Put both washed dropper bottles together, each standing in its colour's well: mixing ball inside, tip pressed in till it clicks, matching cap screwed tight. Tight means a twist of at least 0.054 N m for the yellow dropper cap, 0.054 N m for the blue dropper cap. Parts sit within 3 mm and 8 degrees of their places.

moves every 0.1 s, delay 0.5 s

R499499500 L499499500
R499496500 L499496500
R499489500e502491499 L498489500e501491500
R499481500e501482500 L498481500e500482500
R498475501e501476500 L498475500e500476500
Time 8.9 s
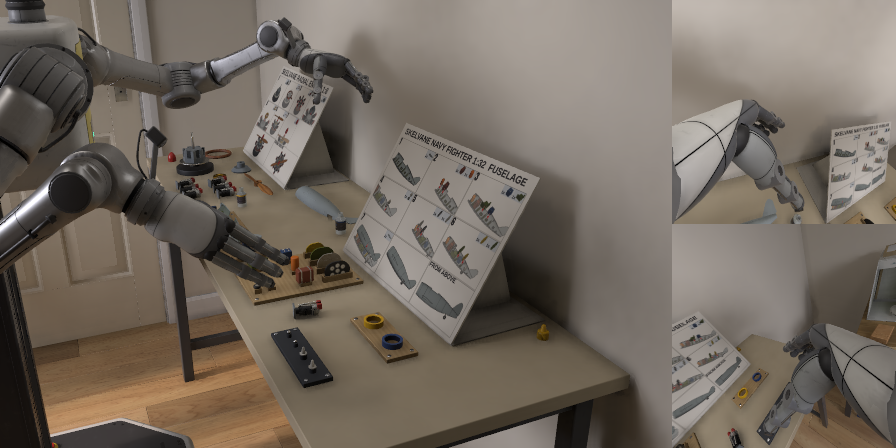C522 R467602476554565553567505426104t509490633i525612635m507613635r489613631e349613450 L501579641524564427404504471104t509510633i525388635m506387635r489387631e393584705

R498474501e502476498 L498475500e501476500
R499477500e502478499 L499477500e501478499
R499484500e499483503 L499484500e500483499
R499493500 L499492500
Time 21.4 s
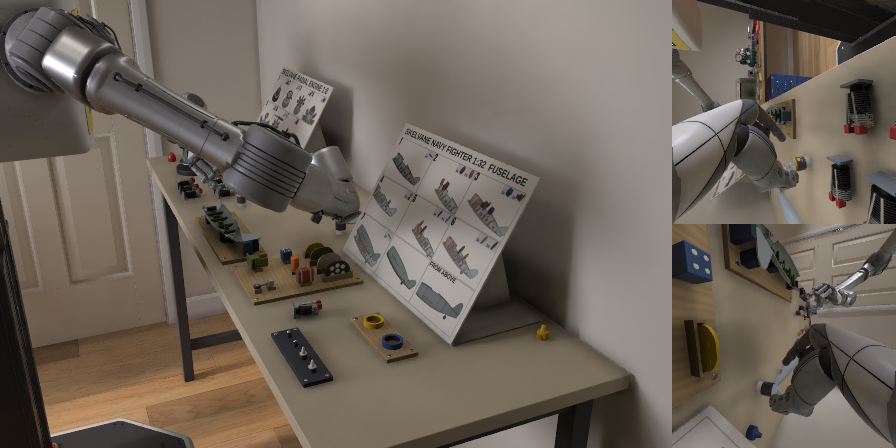C522 R492638605543571556421500561033t513517634i516585636m507547581r489543571e472575485 L425638664568571481527500596032t513483634i516416636m507453581r489457572e332555722

R503503504 L506503497
hold
hold
hold
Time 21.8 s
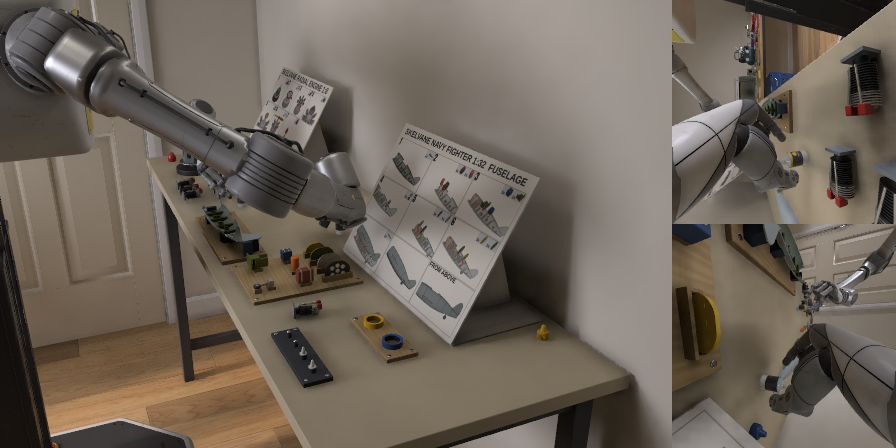C522 R495643610543571556421500561033t513517634i516585636m507547581r489543571e472580491 L431642662568571481527500596032t513483634i516416636m507453581r489457572e339561721

hold
R500499499
R500498499
R500498499
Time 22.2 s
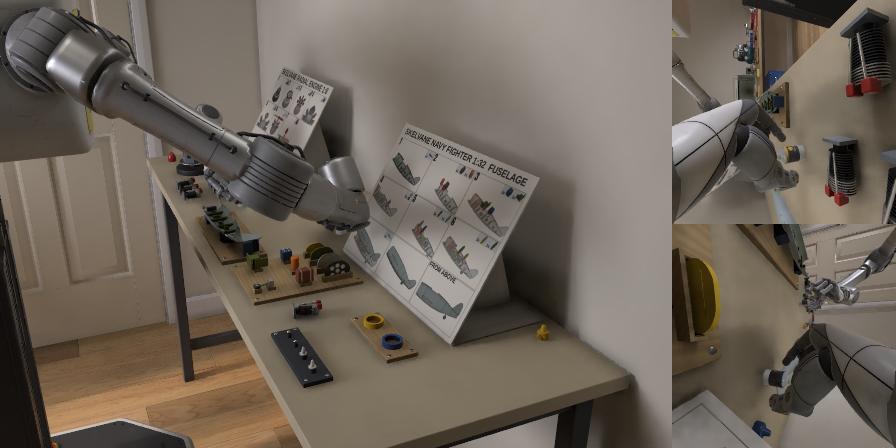C522 R498646613543571556421500561033t513517634i516585636m507547581r489543571e472582495 L435645661568571481527500596032t513483634i516416636m507453581r489457572e342564721

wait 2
Rt500503501i500496500 Lt501496500i500504500
Rt501505501i500494500 Lt501495500i500505500
Li500505500
Rt501504500i500494500 Lt501496500i500505500
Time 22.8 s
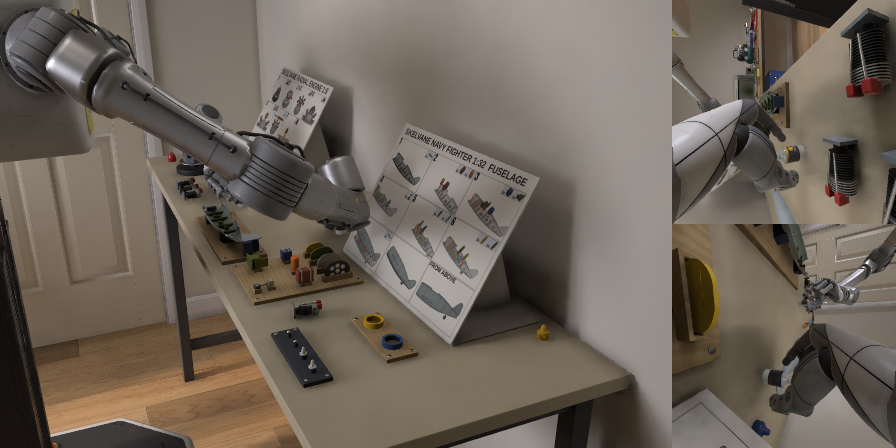C522 R498645613543571556421500561033t513517634i516585636m507547581r489543571e472581495 L435645661568571481527500596032t513483634i516416636m507453581r489457572e342563721

Rt501504500i500494500 Li500505500
Rt501504500i500494500 Lt501497500i500505500
Rt501504500i500494500 Lt501497500i500505500
Rt501505500i500494500 Lt501496500i500505500
Rt501505500i500493500 Li500506500
Rt501505500i500493500 Lt501496500i500506500
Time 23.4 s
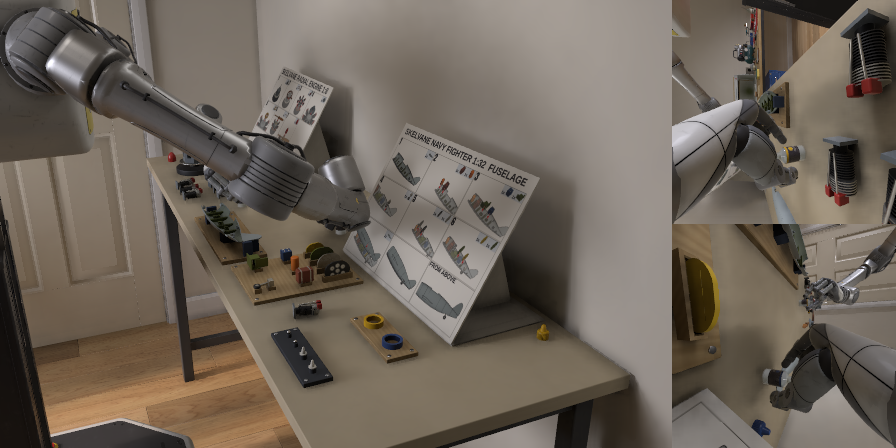C522 R498645613543571556421500561025t514522634i516579636m507547581r489543571e472581495 L435645661568571481527500596025t514478634i517421636m507453581r489457572e342563721

Rt501505500i501493500 Li500506500
Rt500501499i500497499 Lt500496501i500506500
Rt500505499i501494498m500500499r500500499 Li500506500
Rt501510497i502490496m500500496r500500497 Lt500498500i500504499m500500499
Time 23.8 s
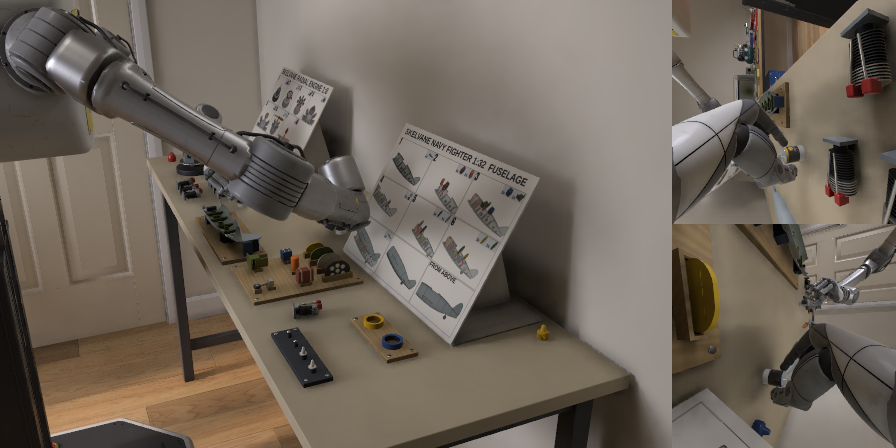C522 R498645613543571556421500561017t515527634i516572636m507547581r489543571e472581495 L435645661568571481527500596018t514474634i517427636m507453581r489457572e342563721

Rt501513497i502489497 Lt500494498i501507497m500500498r500500498
Rt501513497r500500497 Lt501489497i502511496m500500496r500500497
Rt501513497m500500497r500500497 Lt501488496r500500497
Rt501513497i501489497m500500497r500500497 Lt501486497i502511497m500500497r500500497
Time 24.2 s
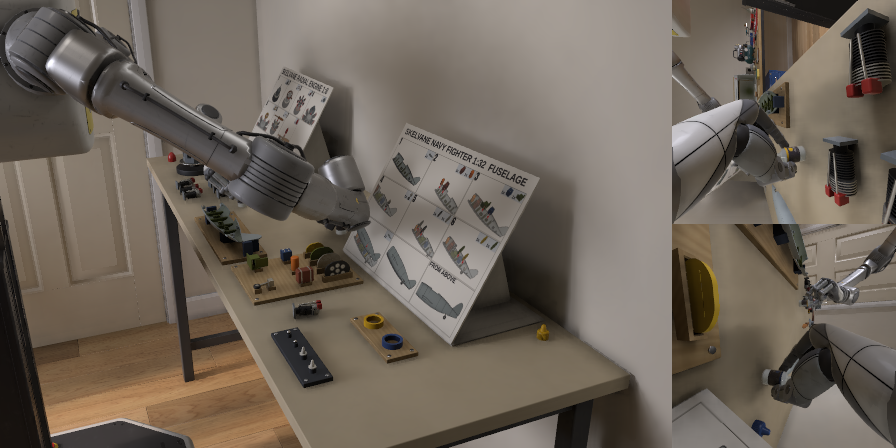C522 R498645613543571556421500561011t515530635i517567636m507547581r489543571e472581495 L435645661568571481527500596012t515471634i517433636m507453581r489457572e342563721

Rt501512497i501489496m500500497r500500497 Lt501487497m500500497r500500497
Rt501512497m500500497r500501497 Lt501488497i502512496m500500497r500500497
Lt501488497m500500497r500500497
R498494499t501512497m500500497r500501497 L499495498t501488497m500500497r500499497
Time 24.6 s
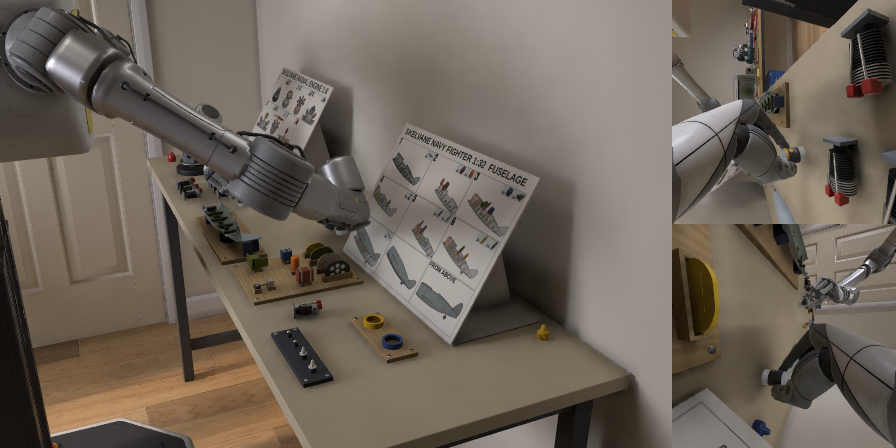C522 R498645613543571556421500561010t515530634i517565636m507547577r489543568e472581495 L435645661568571481527500596011t515471634i517436635m507453579r489457570e342563721

R497486499 L499486498t501488497m500500497r500499497
R491477500t501512497m500500497r500501498 L500476499t501488497m500500497r500499497
R483471500 L500468499
R475469501t501512497m500501497r500501499 L499465497t501488497m500500497r500499498
